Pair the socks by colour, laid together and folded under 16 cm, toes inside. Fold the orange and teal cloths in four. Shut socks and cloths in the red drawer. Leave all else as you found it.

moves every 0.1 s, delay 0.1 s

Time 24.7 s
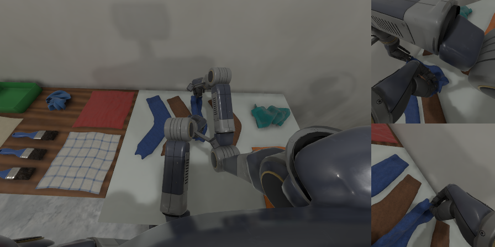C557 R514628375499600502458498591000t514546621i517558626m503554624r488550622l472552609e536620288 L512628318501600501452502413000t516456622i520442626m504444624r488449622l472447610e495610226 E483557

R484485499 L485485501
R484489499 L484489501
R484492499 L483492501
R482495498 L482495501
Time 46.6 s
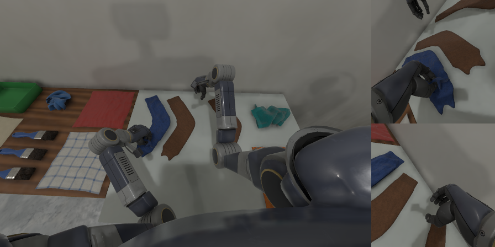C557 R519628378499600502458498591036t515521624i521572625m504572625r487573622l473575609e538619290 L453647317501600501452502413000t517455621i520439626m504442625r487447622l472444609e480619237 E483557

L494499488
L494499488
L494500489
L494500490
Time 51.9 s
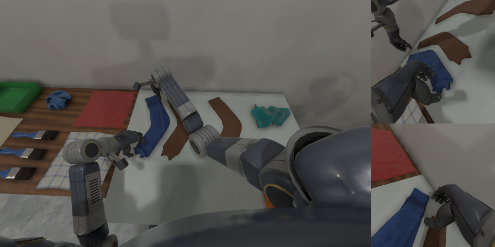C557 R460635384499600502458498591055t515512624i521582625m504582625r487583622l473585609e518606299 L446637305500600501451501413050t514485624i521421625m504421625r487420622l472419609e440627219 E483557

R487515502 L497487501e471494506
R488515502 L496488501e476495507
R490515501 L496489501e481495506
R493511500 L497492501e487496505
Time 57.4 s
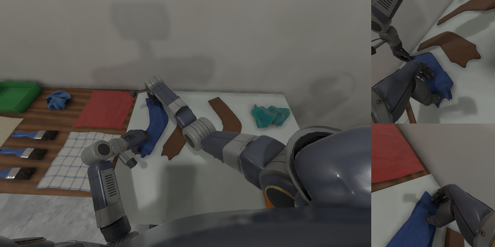C557 R451649387500600500458500591037t515520625i521571626m504572626r487571622l472574609e512600303 L450649314505599510452512413050t516486624i521421625m504421625r487420622l472419609e457627221 E483557

R500503502t500505500i500496500m500494500l500496500
Rt500503500m500495500
R500503501t500503500i500498500m500499500r500496500l500496500
R500503501t501515496i500492498m500497499r500496500l500495500
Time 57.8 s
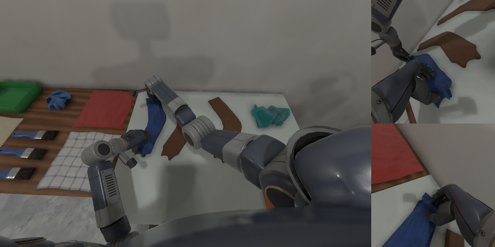C557 R451650388500600500458500591025t515527624i521567626m504567625r487567622l472569609e512599304 L450649314506599510452512413050t515486625i521421625m504421625r487420622l472419609e457627220 E483557

R501503501t500501500i500499500m500499500l500497500 Lt500501500
R501503501t501507498i500496499m500497499r500496500l500496500
Rt499496502i500502501m500499501r500502500l500502500
Rt500503500i500498500m500499500r500498500l500498500
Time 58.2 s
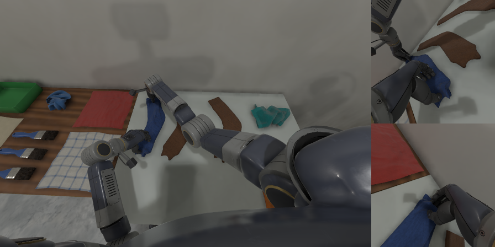C557 R450650389500600500458500591016t516532623i521562625m504565625r487562622l472564609e511598304 L450649314506599510452512413050t515486625i521421625m504421625r487420622l472419609e457627220 E483557

Rt500510497i500495498m500498499 Lt500501499
Rt499497501i500502500m500499500r500502500l500502500
Rt499494502i500504501m500500501
Rt499491503i500505502m500501501
Rt499492502i500501501 Lt500499500
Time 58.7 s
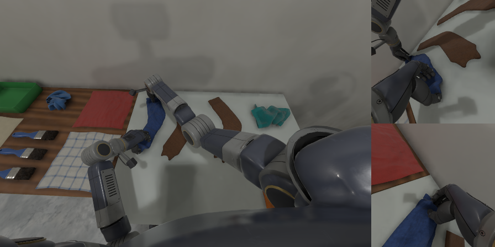C557 R450650389500600501458499591015t515534623i521563625m504564625r487564622l472566610e511598304 L450649314506599510452512413051t515486624i521421625m504421625r487420622l472419609e458627220 E483557

R502503498499500500500t499493501
Rt500493501
Rt500494501
hold
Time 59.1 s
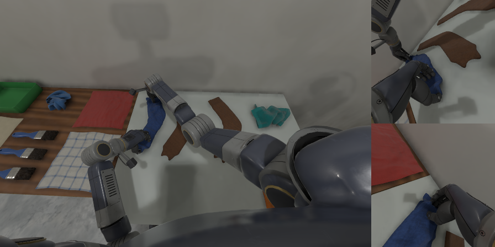C557 R450649389500600500458500591021t515529624i521564626m504564625r487565622l472567610e511597304 L450649314506599510452512413050t515486624i521421625m504421625r487420622l472419609e458627220 E483557

Rt500496501
hold
Rt500497501
hold
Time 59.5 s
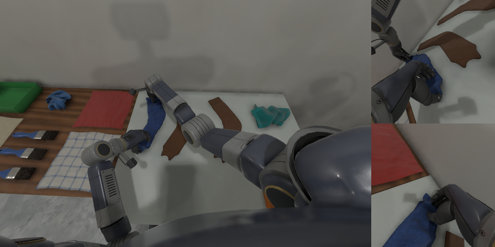C557 R450649389500600500458500591022t514528625i521564626m504564625r487565622l472567610e511597305 L450649314506599510452512413050t515486624i521421625m504421625r487420622l472419609e458627220 E483557

Rt501498501 Li500501500m500501500r500501500
Rt501498500 L500498499t500497500r500506500l500505500
Rt501498500 L500494500499499500500t501488499i500506500m500503500
Rt501499500 L500492500498497501500t500496500i500502500m500501500l500505500
L500493500498496501500t500489498i500507499m500504499r500503500l500503500
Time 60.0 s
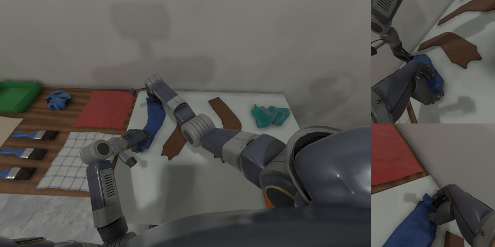C557 R450649389500600500458500591021t515528625i521564626m504564625r487565622l472567610e511597305 L450647314505599509453511412041t516479624i521424625m504423625r487426622l472423609e454627220 E483557

L501495501497495501500t499504501i500499500m500501500r500498500l500498500
L500498503497493502500i500499500
L499500505496492502500e465498505
Rt501499500 L500500507496492502500
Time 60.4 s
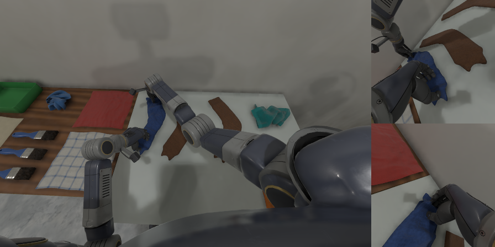C557 R450649389500600500458500591021t515528625i521564626m504564625r487565622l472567610e511597305 L450646315502600505461506408042t515481624i521425625m504424625r487424622l472422610e442628219 E483557

Rt501500500 L499500507497493502500
L499501505497494501500
L500503503498496500500
L501504501
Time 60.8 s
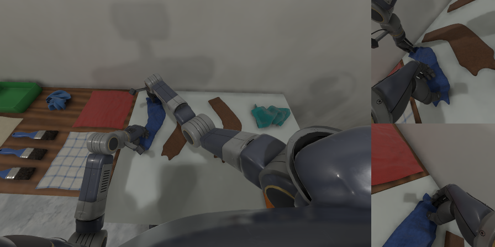C557 R450649389500600500458500591021t515528624i521564626m504564625r487565622l472567610e511597305 L449646318500600500470500405043t515482625i521425625m504424625r487424622l472422610e430626223 E483557

L501506500
Rt501501500 L501507499
L500507499
L500505499
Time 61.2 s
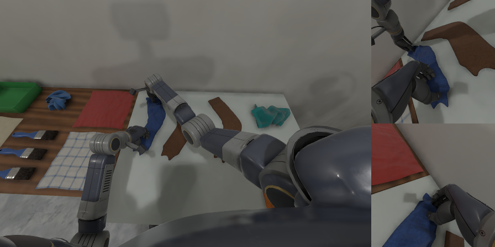C557 R450649389500600500458500591021t515529624i521564626m504565625r487565622l472567610e511597305 L449649318500600500471500404043t515482625i521425625m504424625r487424622l472422610e432626223 E483557

L500503499
hold
Rt501501500 Li500500501
hold
Lt501498500r500501500
Lt501496499i500502499r500506500l500506500
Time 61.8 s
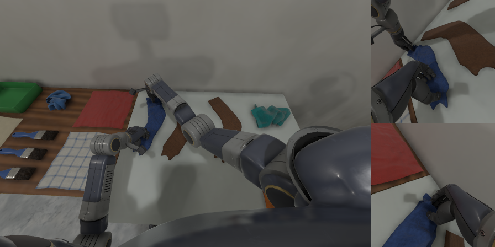C557 R450649389500600500458500591020t515529624i521564626m504565625r487565622l472567610e511597305 L449649318500600500471500404043t515482625i521425626m504424625r487424622l472422610e434627222 E483557

L501503500t501491499i500504499m500502500
L501503501t501484497i500508499m500504500
L501502501t502478494i500512498m500506499
L501502501t502475491i499515496m500508498r500502500l501502500
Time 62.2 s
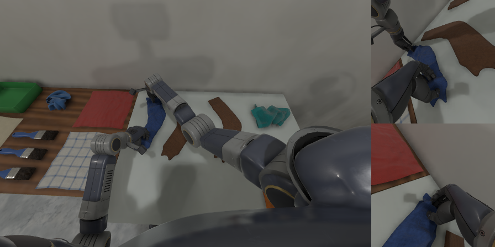C557 R450649389500600500458500591020t515529624i521564626m504565625r487565622l472567610e511597305 L449650319500600500471500404026t516469623i521430625m504427625r487430622l472428610e433627223 E483557

L501502501t501484494i499511497m500507498r500504500l501504500
Rt501501500 L501501501t500493498i500507499m500505500r500505500l500505500
L501500502t500498501i500505500r500505500l500505500
Lt500496499i500506499m500503500r500504500l500504500
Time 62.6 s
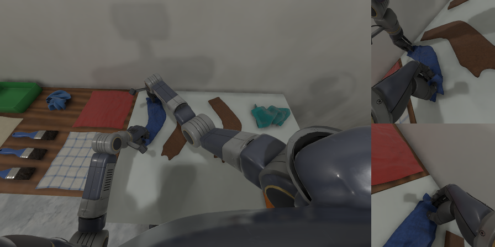C557 R450649389500600500458500591020t515529624i521564626m504565625r487565622l472567610e511597305 L449650319500600500471500404003t517455618i521439623m504435623r487434622l472432610e431626224 E483557

L501501502t500497500i500505499m500503500r500504500l500504500
L501501502t500495499i500506499m500503500r500503500l500503500
Rt501501500 L501501502
L501501502t501489496i499509498m500504500r500502500l500502500
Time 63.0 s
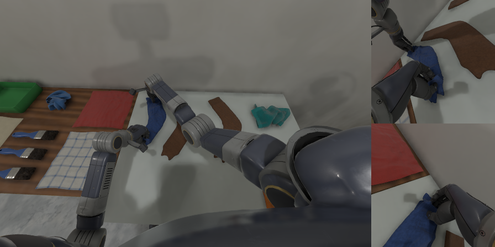C557 R450649389500600500458500591020t515529624i521564626m504565625r487565622l472567610e511597305 L449650320500600500471500404002t516456620i521440624m504438623r487439622l472437610e429626225 E483557

L501501502r500502500l500502500
L501501502t502483492i499513495m500506498r500503500l500503500
L501502502r500503500
L502502502t502480490i500515494m501506498l500502500
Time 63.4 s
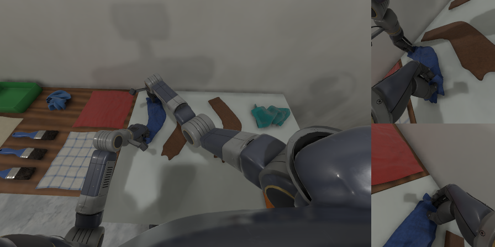C557 R450649389500600500458500591020t515529624i521564626m504565625r487565622l472567610e511597305 L450650322500600500471500404001t516456620i520440624m504440624r487442622l472440610e427625226 E483557

L502502502i500516494
Lt503479490
L501502501m500506498r500501500l500501500
Li500517494m500507498
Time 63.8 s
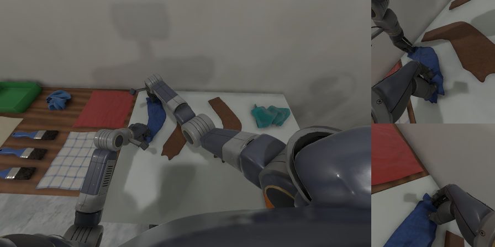C557 R450649389500600500458500591020t515529624i521564626m504565625r487565622l472567610e511597305 L450650322500600500471500404000t517455621i521440625m505441624r487443622l472441610e426625227 E483557

L501502500t502479489r500501500l500502500
Lt502478489i499518493r500501500
Li498518493m500507497r500502500
hold
Li498519493l501501500
Lt502477488
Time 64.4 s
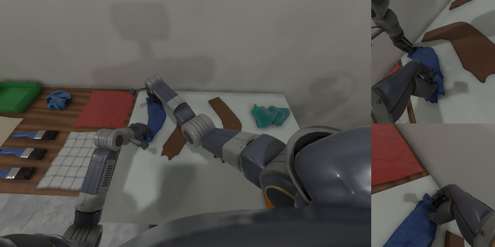C557 R450649389500600500458500591020t515529624i521564626m504565625r487565622l472567610e511597305 L450649323500600500471500404000t516455621i520440625m504442624r487446622l472444610e426625227 E483557

hold
Li500520492m500507497r500501500
Rt501500500
R501501498t501491500i500508500m500508500r500508500l501508500 L500502499l500501500
R501498498t501490500 L500501500m501507497
R501492498t500489500 L500499500
R502485498 L501496499
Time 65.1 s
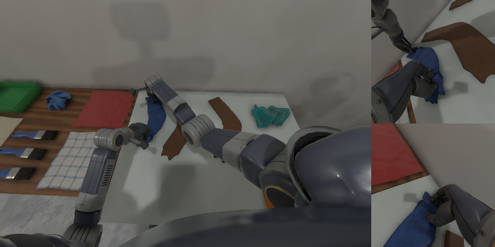C557 R451649389500600500458500591034t516522624i521571626m504571625r487572622l473574610e511597304 L450649323500600500470500404000t516455621i519440626m504443624r487447622l473445610e426625227 E483557

R502481498t499499500 L501494499t503476488
R502481498t500502500 L501493499
R505482498t500503500 L502491500
R509485497 L502490501500499500500i501521492
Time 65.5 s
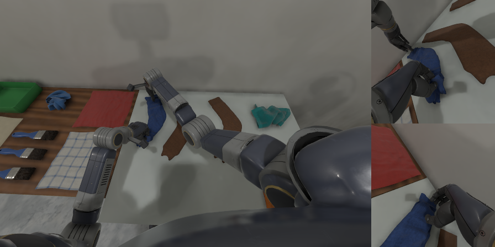C557 R451641388500600500458500591038t515520624i521572626m504572625r487573622l473575610e512598304 L451647323500600500471500404000t517454621i519439626m504444624r487447622l473445610e425624228 E483557

R516487496 L502489503m500507497r500501500
R523487495501500500500 L503487504500498500500
R530486494 L503486505500497500500i498522492l500501500
R534487493 L503487506500497500500t501477488
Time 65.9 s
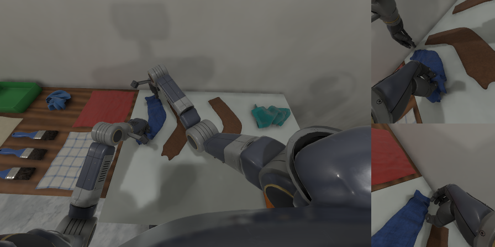C557 R459635386500600501458499591036t516521624i521572626m504572625r487573622l473575610e515602302 L451642324500600500473500404000t519454621i522439626m503445624r487448622l473445610e421623232 E483557

R536489493500500501500 L503488507500497500500
R537490492e513514490 L503489508500497501500t501476487i498522491m501506498r500501500l500501500
R537492493500500500500 L503490509500497501500
R535494493 L503492510501497500500i499523491
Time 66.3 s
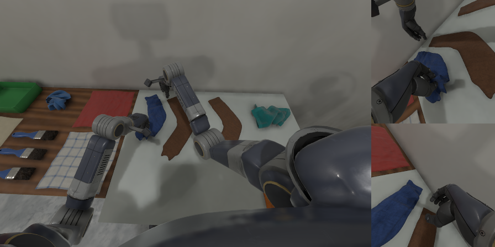C557 R475631384499600502458498591036t515521624i521572626m504572625r487573622l473575610e522609298 L452637328500600500477499403000t518454622i521439627m504446624r487448622l473446610e417620239 E483557

R533495494 L504493513501496500500m501506497r500501500
R532497494 L504493515500496500500l500501500
R533498495500500500500 L504494517500495500500t501476487m500507497e493489522
R535498495 L504495517500495500500i491519492
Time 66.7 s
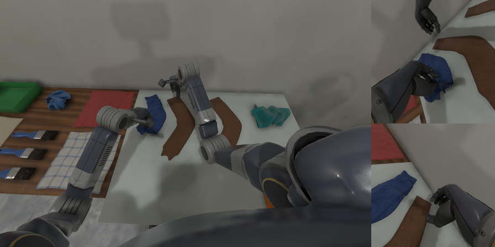C557 R489629381499600502458498591036t515521624i521572626m504572625r487573622l473575610e527614294 L454634334500600500483500401000t519453621i529443626m504445624r487449622l472447610e415617246 E483557

R536498495 L505496517501495500500r500501500
R536499495 L505497517501495500500t502476487m501508496
R535498496 L504498516500495500500i495522491
R533498496 L503500515500495500500
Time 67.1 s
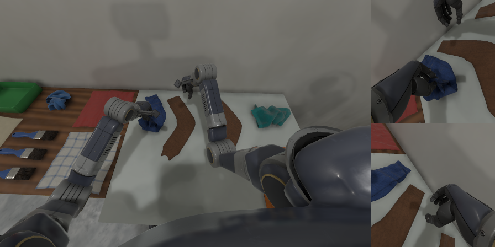C557 R504629380499600502458498591036t515521624i521572626m504572625r487573622l473575610e533617292 L455633342500600500491500400000t515452621i523441627m503445625r487450622l472448610e414613255 E483557

R529499497 L503503514501495500500
R525499497 L503505514501495500500i499524490
R519499497 L503506514500495500500l500501500
R513499498 L503507514500495500500
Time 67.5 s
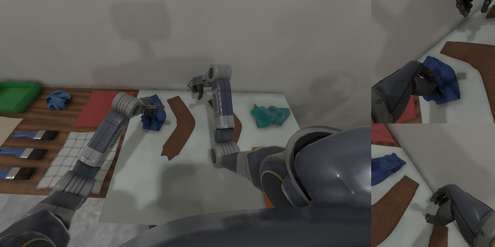C557 R516628379499600502458498591036t515521624i521572626m504572625r487573622l473575610e537618290 L457634349500600500498500400000t517452621i527441627m503445625r487450622l472448610e416611260 E483557

R507500499 L503507513500496500500i491520491
L502507511501496500500i490518492
L502509509501496500500
R499499498 L502511509500497500500t503477487
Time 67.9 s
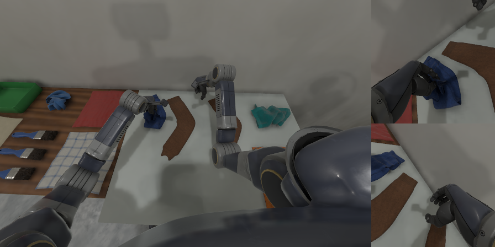C557 R519628378499600502458498591036t515521624i521572626m504572625r487573622l473575610e538619290 L458638354500600500505500400000t516451621i528443626m503444625r487450622l472449610e418609264 E483557

L502512509500497500500
L501514508501497500500
L501513506501498500500
L500509504500499500500
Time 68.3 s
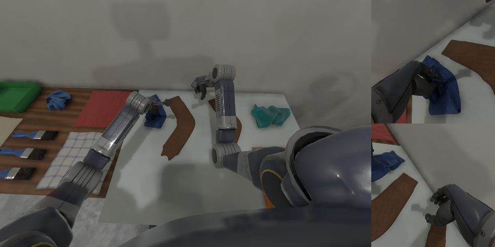C557 R519628378499600502458498591036t515521624i521572626m504572625r487573622l473575610e538619290 L458644359500600500509500400000t516451621i528443626m503444625r487450622l472449610e420609266 E483557

L500505502500499500500
hold
hold
hold
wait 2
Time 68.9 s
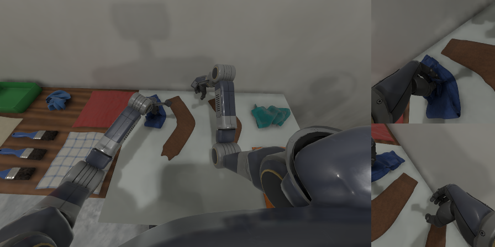C557 R519628378499600502458498591036t515521624i521572626m504572625r487573622l473575610e538619290 L458646360500600500510500401000t516451621i528443626m503444625r487450622l472449610e421609267 E483557

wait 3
L500501500
L501503502
L502503503
L501502502t503477488
L501501501t502485493i492515494m501507497r500498500l500498500
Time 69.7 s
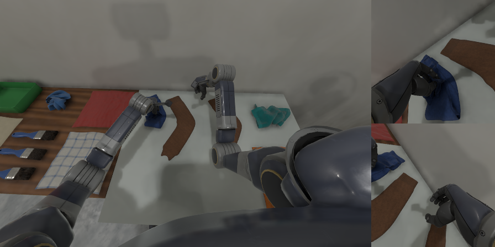C557 R519628378499600502458498591036t515521624i521572626m504572625r487573622l473575610e538619290 L459647361500600500510500401000t516451621i528443626m503444625r487450622l472449610e422609267 E483557

L501500501t500501500i493508497m501501499r500494500l499493500
L500499501t500513503i494499499m501497500r500493500l500492500
L500499501t500514503r500493500l500495499
L500500501t501517503i497496499m500495500r500492500l500494500
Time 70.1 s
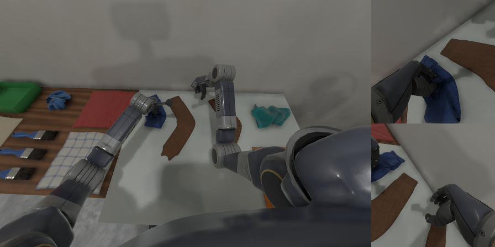C557 R519628378499600502458498591036t515521624i521572626m504572625r487573622l473575610e538619290 L459647362500600500510500401000t514455622i523442626m504442626r487445622l472443609e422609268 E483557

L500500501t501512502m500497500r500495500l500495500
Lt501513501i500494500m500495500r500494500l500493500
L500499500t500509500
L500499501t500509499i501496500m500495500r500495500l500495500
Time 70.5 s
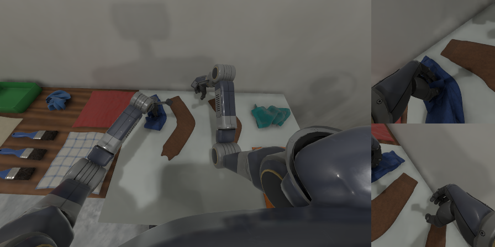C557 R519628378499600502458498591036t515521624i521572626m504572625r487573622l473575610e538619290 L459647362500600500510500401020t516472625i520438625m504438625r487437622l472436609e422608269 E483557

L500500501t500506499i500496500m500496500r500496500l500496500
L500500500t500506499i500496500m500496500r500496500l500495500e498496503
L500499500t500506499i500494500m500494500r500494500l500494500
L499495501t500509499i500491500m500491500r500491500l501491500
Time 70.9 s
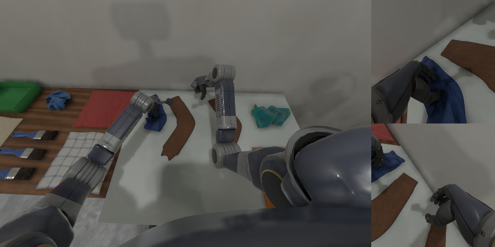C557 R519628378499600502458498591036t515521624i521572626m504572625r487573622l473575610e538619290 L459647363500600500510500401034t515481624i521432625m504432625r487432622l472430609e422607269 E483557

L499490501i500493500
L499485501t500502501l500496500
L499482501t500496501m500499500
R499499499 L499483502t500494501
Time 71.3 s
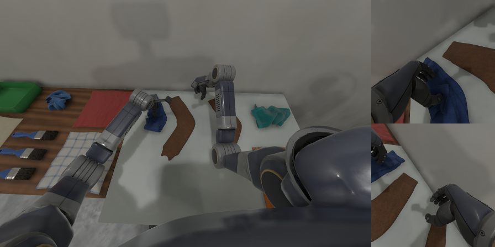C557 R519628378499600502458498591036t515521624i521572626m504572625r487573622l473575610e538619290 L459644364500600500510500401050t515489623i521424625m504424625r487423622l473422609e421606271 E483557

L499488503
L498494506500499500500
L496498508500498500500
L496500512500497500500
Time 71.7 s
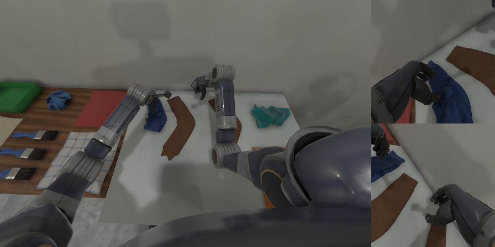C557 R519628378499600502458498591036t515521624i521572626m504572625r487573622l473575610e537619290 L458639366500600500511500401044t515483624i521424625m504424625r487423622l472421609e421604273 E483557

L495501516500496500500
L494501518500496500500
L493501520500495500500
L493501520501494500500
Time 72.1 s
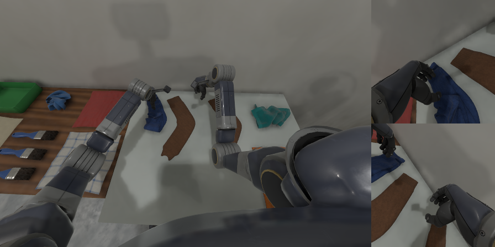C557 R519628378499600502458498591036t515521624i521572626m504572625r487573622l473575610e537619290 L456639373500600499516499401044t515483624i521424625m504424625r487423622l472421609e424600278 E483557

L493501519501494500500
L494501518501495500500
L495501515500496500500
L496500510500497500500
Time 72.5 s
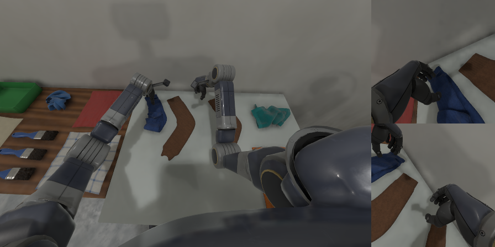C557 R519628378499600502458498591036t515521624i521572626m504572625r487573622l473575610e537619290 L453640382500600500524500403044t515483624i521424625m504424625r487423622l472421609e428595283 E483557

L497499506501498500500
L499499502
hold
hold
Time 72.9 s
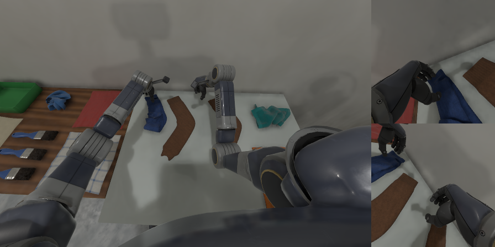C557 R519628378499600502458498591036t515521624i521572626m504572625r487573622l473575610e537619290 L452640385500600500527500404044t515483624i521424625m504424625r487423622l472421609e430592286 E483557

L499501500t500496500i500504500m500505500r500505500l500504500
L499502502i500505500l500505500
L499503504500499500500t500496500m500504500r500505500
L498504505
L498506505500499500500t500491498i500504499m500503499
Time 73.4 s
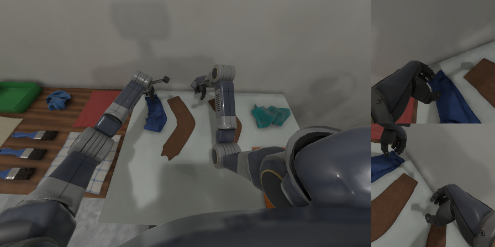C557 R519628378499600502458498591036t515521624i521572626m504572625r487573622l473575610e538619290 L452642387500600500528500404036t515479624i521428625m504428625r487428622l472426609e431591287 E483557

L497506505t500499500i500501500m500501500
L498506504t500494499i500504499m500502499
L499506502t499503501i500499500m500499500
L499506501
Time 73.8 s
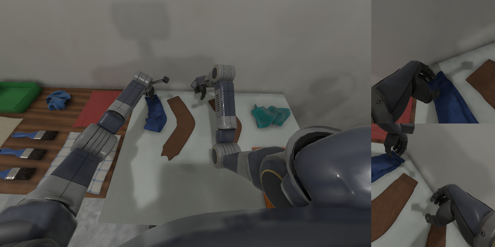C557 R519628378499600502458498591036t515521624i521572626m504572625r487573622l473575610e537619290 L451645389500600499529499404029t515475624i521431625m504430625r487429622l472426609e434589288 E483557

L499505499
L500503499
L500501498t500501500
hold
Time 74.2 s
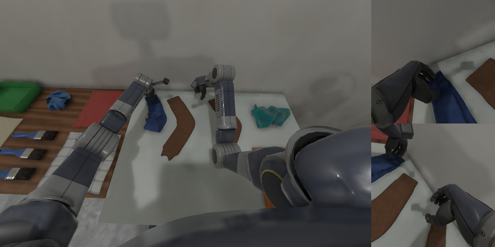C557 R519628378499600502458498591036t515521624i521572626m504572625r487573622l473575610e537619290 L450647390500600500529500404032t515477624i521430625m504429625r487429622l472426609e435589289 E483557

hold
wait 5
L499500498
L499502498
L500505498
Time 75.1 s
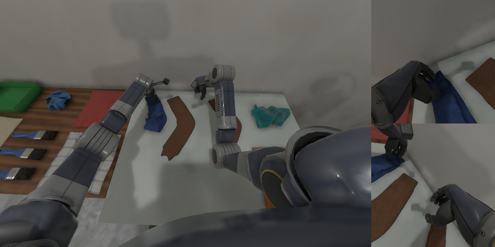C557 R519628378499600502458498591036t515521624i521572626m504572625r487573622l473575610e537619290 L450647390500600500529500404033t515477624i521430625m504429625r487429622l472426609e435589289 E483557

L500507498
L500506498
L500504498
hold
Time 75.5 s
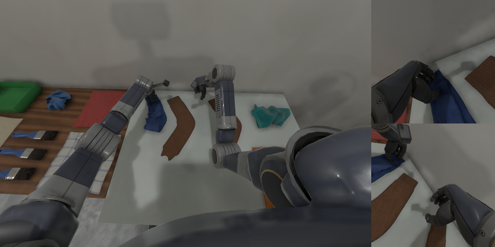C557 R519628378499600502458498591036t515521624i521572626m504572625r487573622l473575610e537619290 L451650390500600500529500404033t514477624i521430625m504429625r487429622l472426609e436589289 E483557

L499503498500499500500t501500500
hold
Lt502500501
hold
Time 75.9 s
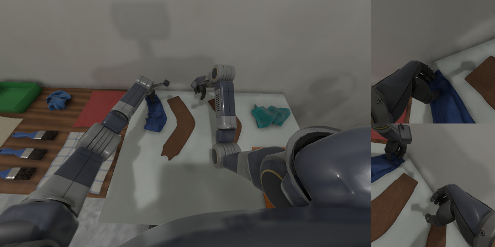C557 R518628378499600502458498591036t515521624i521572626m504572625r487573622l473575610e537619290 L450650390500600500529500404033t514477624i521430625m504429625r487429622l472426609e436589289 E483557

hold
Lt501497499r500505500l500506500
L500504497t502491498i500503500m500502500
L500504496t501496500i500503501m500504501r500503500l500503500
L500503496t501497501i500503501r500502500l501502500
L499503496t500499501i500504500m500504500
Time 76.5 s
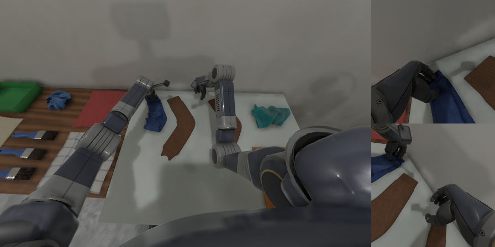C557 R518628378499600502458498591036t515521624i521572626m504572625r487573622l473575610e537619290 L451650390500600500529500404026t515472623i521432625m504431625r487433622l472431609e436590289 E483557

L499503495t501494499i500505499r500505500l500505500
L500504495t501498500i500504500m500504500r500503500l500503500
L500503495t501496499i500503499m500502499r500505500l500505500
L500503495t502486496i500508498m500504499
